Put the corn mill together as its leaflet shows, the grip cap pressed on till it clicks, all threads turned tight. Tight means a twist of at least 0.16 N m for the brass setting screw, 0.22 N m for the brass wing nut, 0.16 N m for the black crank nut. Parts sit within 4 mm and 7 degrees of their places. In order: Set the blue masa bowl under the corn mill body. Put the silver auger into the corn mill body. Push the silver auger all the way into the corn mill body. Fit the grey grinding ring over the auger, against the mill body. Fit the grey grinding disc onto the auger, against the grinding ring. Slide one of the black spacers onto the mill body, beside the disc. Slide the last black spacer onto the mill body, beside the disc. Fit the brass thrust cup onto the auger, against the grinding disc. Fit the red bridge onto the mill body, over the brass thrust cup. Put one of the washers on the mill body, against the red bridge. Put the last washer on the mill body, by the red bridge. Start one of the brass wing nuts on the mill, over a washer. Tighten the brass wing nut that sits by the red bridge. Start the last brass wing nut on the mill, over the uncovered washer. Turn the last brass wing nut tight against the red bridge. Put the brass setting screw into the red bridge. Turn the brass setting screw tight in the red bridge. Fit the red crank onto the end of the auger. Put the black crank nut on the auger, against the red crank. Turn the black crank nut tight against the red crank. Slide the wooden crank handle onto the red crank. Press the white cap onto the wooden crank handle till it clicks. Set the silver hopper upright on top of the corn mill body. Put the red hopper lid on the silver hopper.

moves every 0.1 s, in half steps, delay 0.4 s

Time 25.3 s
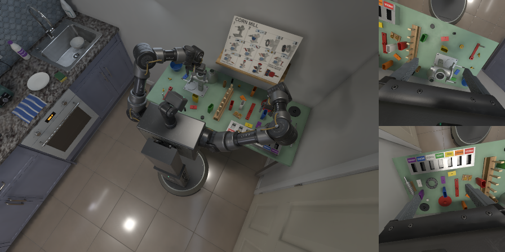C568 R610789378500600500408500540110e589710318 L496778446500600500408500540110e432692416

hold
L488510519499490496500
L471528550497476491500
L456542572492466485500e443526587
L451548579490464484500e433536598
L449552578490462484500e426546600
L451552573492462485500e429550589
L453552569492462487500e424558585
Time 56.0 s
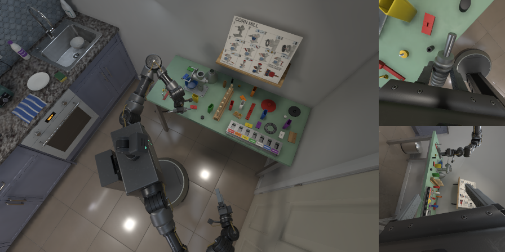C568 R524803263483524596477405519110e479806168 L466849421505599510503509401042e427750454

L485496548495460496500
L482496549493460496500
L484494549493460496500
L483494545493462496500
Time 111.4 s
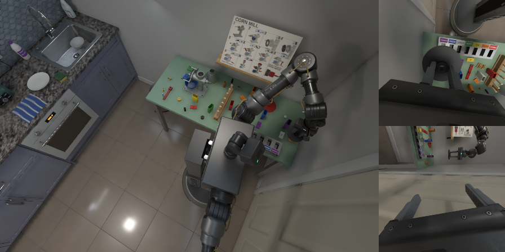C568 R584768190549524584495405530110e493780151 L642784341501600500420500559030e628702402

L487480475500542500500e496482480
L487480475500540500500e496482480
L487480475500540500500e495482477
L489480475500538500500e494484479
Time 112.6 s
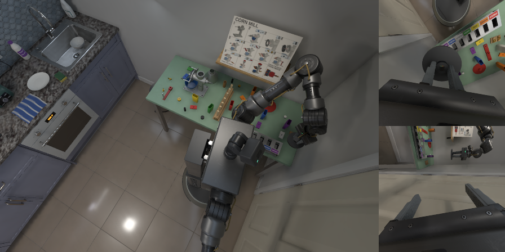C568 R584768190549524584495405530110e493780151 L636776330500600500473500596030e627694391

B487500515
B476499528
L491494508 B466499539
R491494508 B456498550
L489494507 B448497558
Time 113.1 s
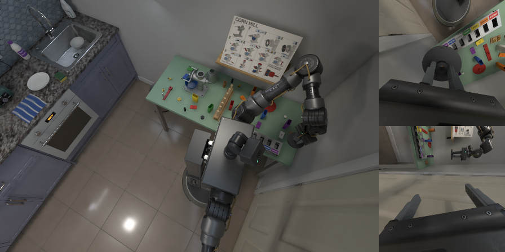C568 R584768190549524584495405530110e494780151 L636776330500600500472500596030e626694392

R495498503 B442497566
B436496572
B431495578
L494494500 B429495582
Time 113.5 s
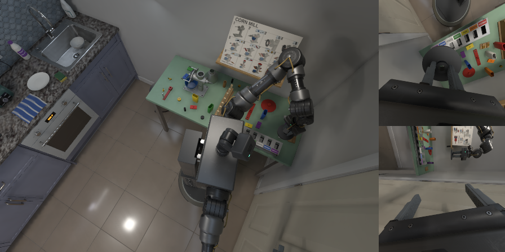C568 R584768201540524588492405529110e497780153 L621776346500600500463500593030e604694406

B428495581
R496498499 B428494581
B428494582
B432495576
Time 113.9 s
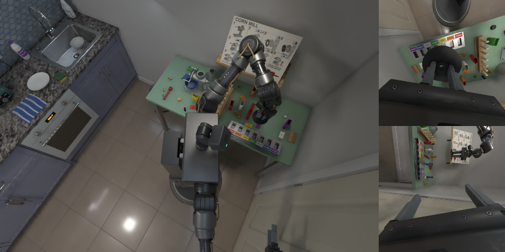C568 R580768222521524595487405527110e505780157 L586776371500600500444500583030e557694427

B436495570
B442496565
B449497557
R503502499 B458497546
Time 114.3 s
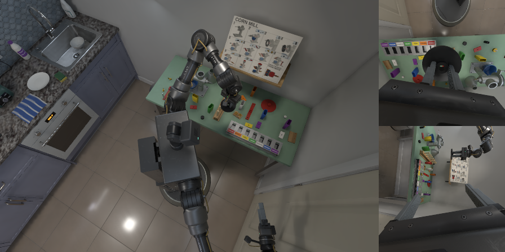C568 R568768245498524597480405523110e512780164 L539776392500600500426500568030e499694439

L507498498 B467498538
R505504497 B477498526
L509498499 B487499512
R505502497
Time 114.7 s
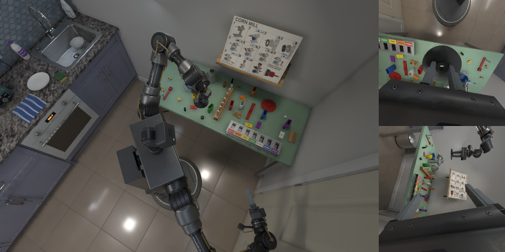C568 R555767260480524595476405519110e515780170 L499775399501600500415501553030e451694437

R507502498
hold
hold
hold
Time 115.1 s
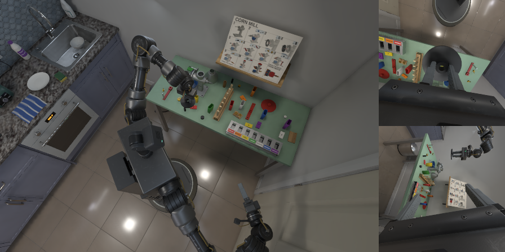C568 R548768266472524593475405517110e516781173 L481775399501600500411501545030e430694434

L496496499
L499496497
hold
hold
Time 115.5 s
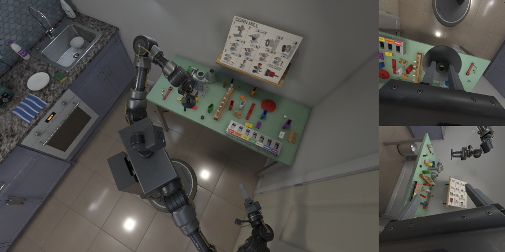C568 R550768266473524593475405517110e516780172 L483776399500600500411500546030e431694434

hold
B500500500
R498506499e500508500 L498504499e498506499
R498520499e500520500 L498516499e498520499
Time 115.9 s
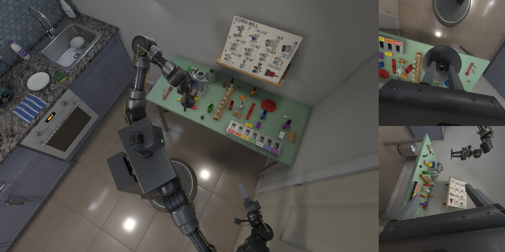C568 R549768266472524593475405517110e516780173 L482776399500600500411500545030e431694434

R500536500e500536500 L500534500e498536499
R500548500e500546500 L500546500e500546500
R500558500e497554501 L500556500e503552503
R500552500e497550501 L499548497e502548501
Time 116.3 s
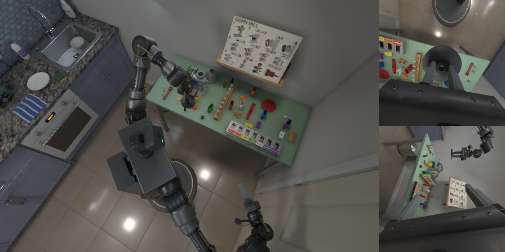C568 R549768266472524593475405517110e516781173 L482776399500600500411500545030e431694434

R498548499e500546500 L499544497e500544500
R499546497e500544500 L498542499e500544500
R499542497e500544500 L500540500e498542499
R500542500e500544500 L500538500e498542499
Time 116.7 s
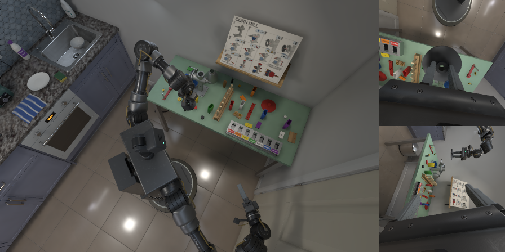C568 R549778266472524593475405517110e516790173 L482786399500600500411500545030e431703434

R500542500e500542500 L500538500e499540497
R500538500e500540500 L498536499e499540497
R498528499e503536499 L498526499e494534494
R498512499
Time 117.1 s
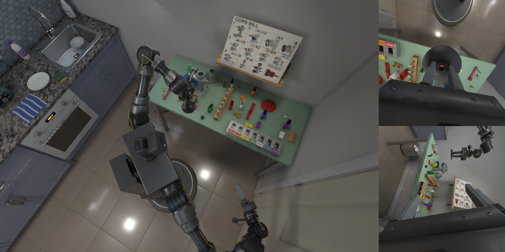C568 R549787266472524593475405517110e516799173 L482795399500600500411500545030e431713434

hold
hold
hold
R500502500
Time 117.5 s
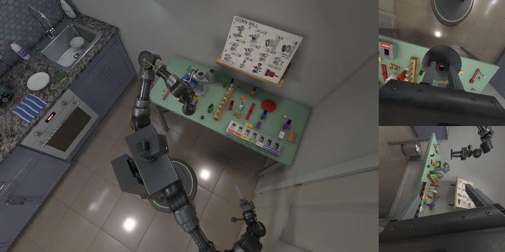C568 R550794266472524593475405517110e516807173 L482802399500600500411500545030e431721434

hold
L498496508499496497500
L495494523494488494500
L492492539489484490500
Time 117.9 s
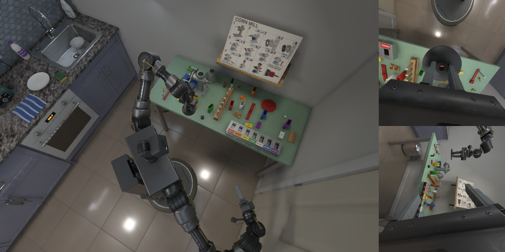C568 R549795266472524593475405517110e516808173 L482803399500600500411500545030e430721434

L489490547489482488500
L490490545489482488500
L492490539490482491500
L493492535490482491500
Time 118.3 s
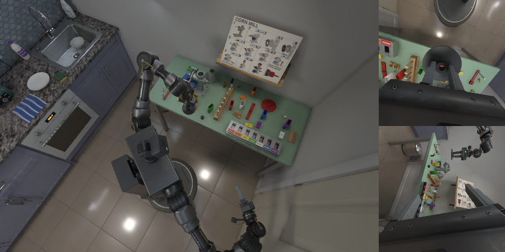C568 R550795266472524593475405517110e516808173 L482803402503600498409504541030e428723436

L495492536490484491500
L492492546487480489500
L487490559482474486500
L484492570478470484500
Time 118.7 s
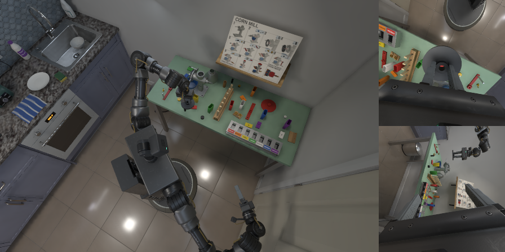C568 R549795266472524593475405517110e516808173 L480801411511599491405513528030e416729443

L482492574478470484500e424558522
L482494574477470486500
L485494571478470484500
L485498571475470486500
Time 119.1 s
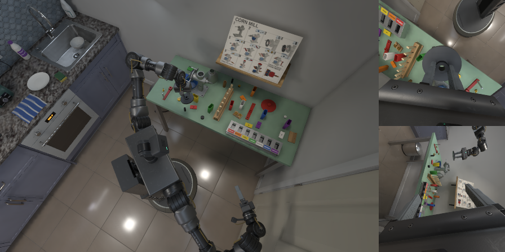C568 R550795266472524593475405517110e516808173 L478800421522596483404524511030e405737449

L485500573473470485500
L482502574473470487500
L483502572473472487500
L483504572473472487500
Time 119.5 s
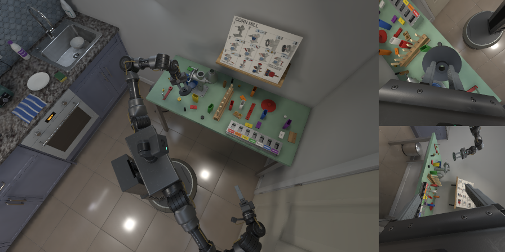C568 R549795266472524593475405517110e516808173 L475799436536589473407533486030e391750453

L485508571471474486500
L485510571470474488500
L485514573470476488500
L483516572468476488500
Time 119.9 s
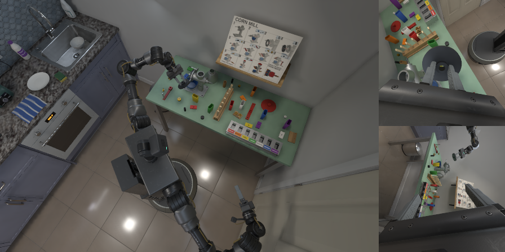C568 R549795266472524593475405517110e516808173 L472800451550579465415536461030e382762454

L484520570466478487500
L486522569466478487500
L488526570466480487500
L487530567466480489500
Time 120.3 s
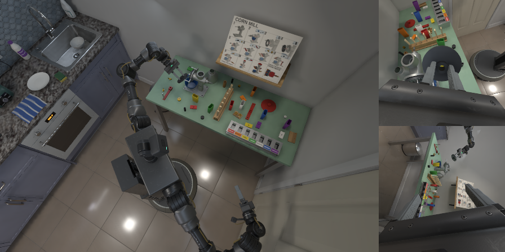C568 R549795266472524593475405517110e516808173 L469803466563567459427532440030e378769455

L487534565464482488500
L489538560466484489500e518520508
L494538551470488488500e515530507
L495534541474490489500e507540504
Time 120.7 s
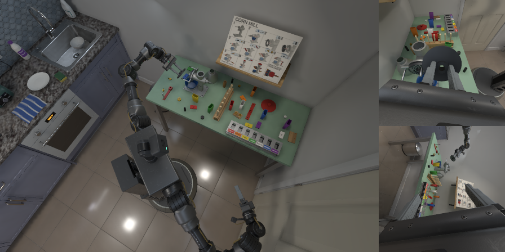C568 R549795266472524593475405517110e516808173 L466809481574550455439520423030e379773455

L498530533475492492500e507544504
L500530527477494493500e511550504
L501528521480494491500e525550506
L504530520480494491500e538552506
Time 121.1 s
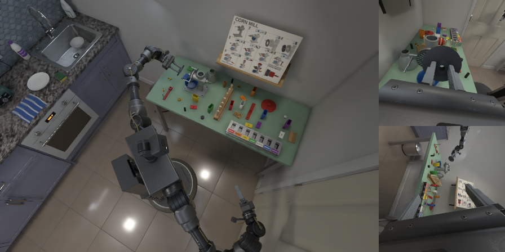C568 R549795266472524593475405517110e516808173 L465817493582534453448506415030e384777457

L509528518480494491500e548548507
L515532511479496493500e553548505
L522532505480498491500
L524532504480498491500
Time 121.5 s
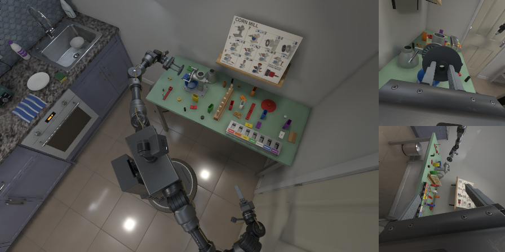C568 R549795266472524593475405517110e516808173 L464823498585523452452495412030e387786458

L538526493478498491500
L558516477475498492500
L556508470481500494500
L531500481491500495500
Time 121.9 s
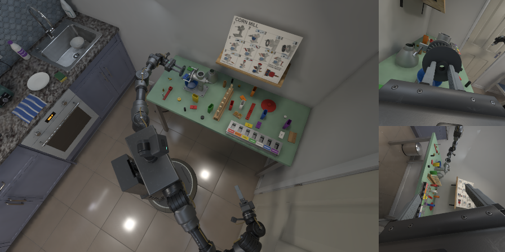C568 R549795266472524593475405517110e516808173 L467830501587511452454484413030e398796459

hold
hold
hold
hold
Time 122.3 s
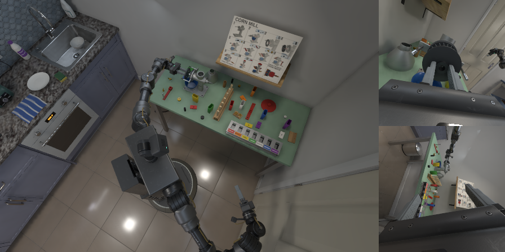C568 R550795266472524593475405517110e516808173 L477834497588501452454474415030e406804458

L501496498498500499500
L501494498
hold
hold
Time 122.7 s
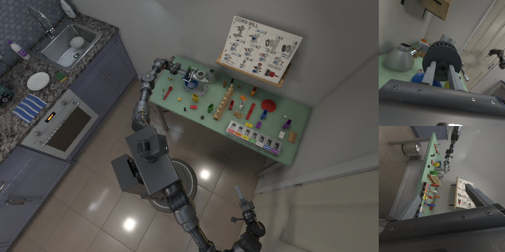C568 R549795266472524593475405517110e516808173 L477834497588500452454474415030e407804458

hold
L505496497499500496500
L508494496498498493500
L508496496
hold
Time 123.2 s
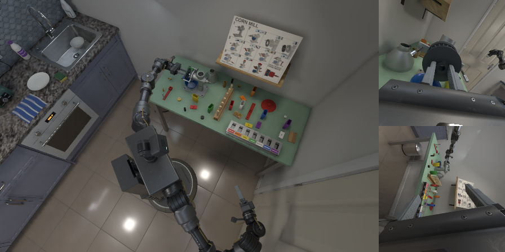C568 R549795266472524593475405517110e516808173 L477834497588500452454474415030e407804458

hold
hold
L506494494
L511494491500502500500
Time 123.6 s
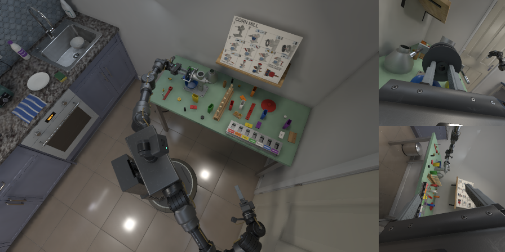C568 R550795266472524593475405517110e516808173 L479834497588497453454474415030e407805458

L511496493
L506496496
hold
hold
hold
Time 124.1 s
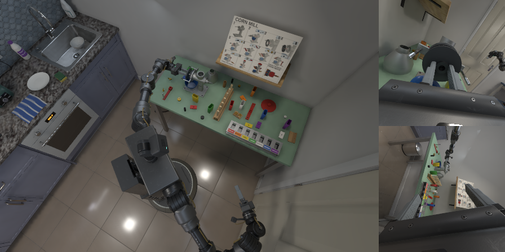C568 R549795266472524593475405517110e516808173 L480833496588498453454474415030e407805458

hold
L514496490
L529496482e508500501
L531496483
L521496488
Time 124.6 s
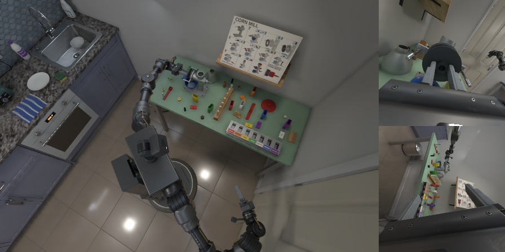C568 R549795266472524593475405517110e516808173 L481833496588498452453474415030e407805458

hold
hold
hold
hold
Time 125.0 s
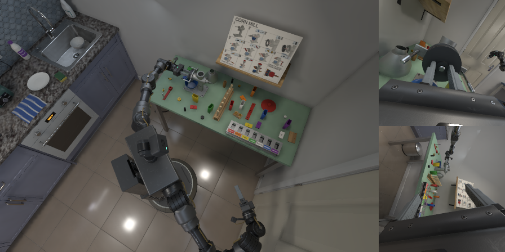C568 R549795266472524593475405517110e516808173 L485833494588498452454474415030e408805458

L503496497500500500511
hold
hold
hold
hold
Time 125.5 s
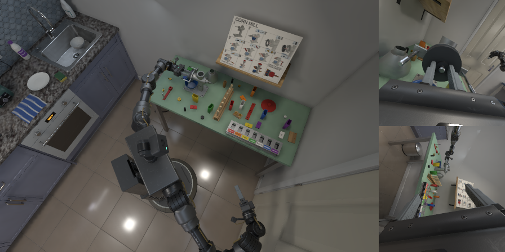C568 R549795266472524593475405517110e516808173 L485833493588498453454474415030e408805458

hold
hold
hold
L488502505
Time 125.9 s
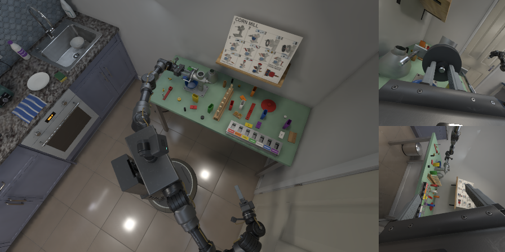C568 R549795266472524593475405517110e516808173 L485833493588498452454474415030e408805458

L467500517
L443490528
L430470528500502500500
L423454523
L423446517500502500500
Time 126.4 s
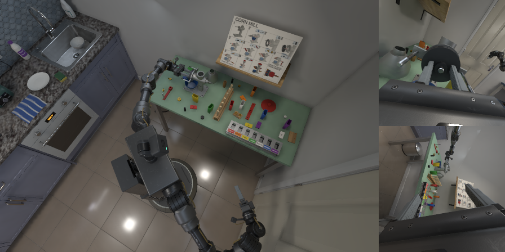C568 R549795266472524593475405517110e516808173 L484833493588498452453474415041e408804458

L420446514
L419452512500498500500
L432466508
L463484505
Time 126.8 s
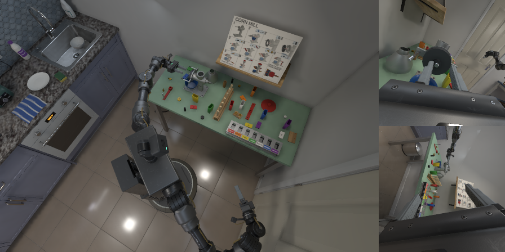C568 R549795266472524593475405517110e516808173 L470827499588498452453474416041e403801458

hold
L504500499
hold
hold
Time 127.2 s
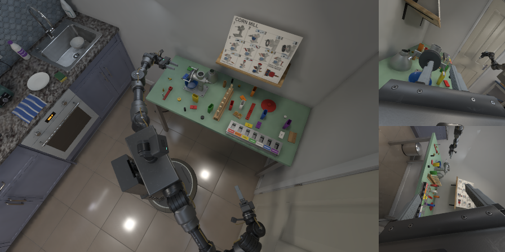C568 R549795266472524593475405517110e516808173 L456818501588498453454474415041e391795458

hold
hold
L499502502
L499502502
